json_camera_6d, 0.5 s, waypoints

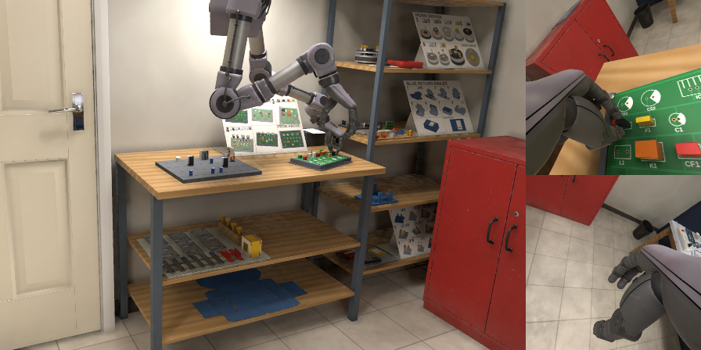R 216 -135 1554, -26 94 21, 96 25 7, 60, tips 15 9 125, 24 84 126, 5 84 125, -14 85 122, -36 84 110. L 325 -106 2365, -3 96 28, -96 -10 26, 0, tips 14 -38 124, 21 -58 126, 5 -45 63, -12 -43 55, -28 -40 50. Base. Camera 564, 6 -96 -27
{"right": {"position": [0.216, -0.135, 1.554], "rotation": [-0.013, -0.222, 0.975, 0.965, 0.254, 0.070], "gripper": 0.060, "thumb": [0.015, 0.009, 0.125], "index": [0.024, 0.084, 0.126], "middle": [0.005, 0.084, 0.125], "ring": [-0.014, 0.085, 0.122], "little": [-0.036, 0.084, 0.110]}, "left": {"position": [0.325, -0.106, 2.365], "rotation": [-0.273, 0.262, -0.926, -0.962, -0.100, 0.255], "gripper": 0.000, "thumb": [0.014, -0.038, 0.124], "index": [0.021, -0.058, 0.126], "middle": [0.005, -0.045, 0.063], "ring": [-0.012, -0.043, 0.055], "little": [-0.028, -0.040, 0.050]}, "base": [0.000, 0.000, 0.000]}

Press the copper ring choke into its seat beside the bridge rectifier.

{"right": {"position": [0.216, -0.135, 1.555], "rotation": [-0.013, -0.222, 0.975, 0.965, 0.253, 0.070], "gripper": 0.060, "thumb": [0.015, 0.009, 0.125], "index": [0.024, 0.084, 0.126], "middle": [0.005, 0.084, 0.125], "ring": [-0.015, 0.086, 0.122], "little": [-0.036, 0.084, 0.110]}, "left": {"position": [0.325, -0.106, 2.365], "rotation": [-0.273, 0.263, -0.925, -0.962, -0.099, 0.256], "gripper": 0.005, "thumb": [0.015, -0.032, 0.124], "index": [0.022, -0.060, 0.126], "middle": [0.005, -0.043, 0.073], "ring": [-0.012, -0.041, 0.064], "little": [-0.027, -0.037, 0.059]}, "base": [0.000, 0.000, 0.000]}
